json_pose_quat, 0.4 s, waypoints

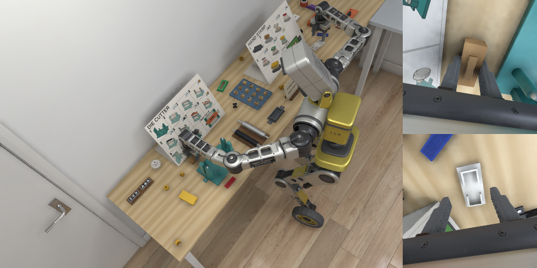R 224 -662 69, 0 0 -100, -92 40 0, 64. L 571 350 25, 0 1 -100, -98 21 0, 29. Base. Camera -120 963 1576, 39 -40 -83, -87 -45 -18
{"right": {"position": [0.224, -0.662, 0.069], "rotation": [0.000, 0.548, -0.836, -0.001], "gripper": 0.064}, "left": {"position": [0.571, 0.350, 0.025], "rotation": [0.001, -0.629, 0.777, 0.003], "gripper": 0.029}, "base": [0.000, 0.000, 0.000]}

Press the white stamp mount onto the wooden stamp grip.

{"right": {"position": [0.221, -0.657, 0.033], "rotation": [-0.003, 0.537, -0.843, 0.001]}, "left": {"gripper": 0.023}}
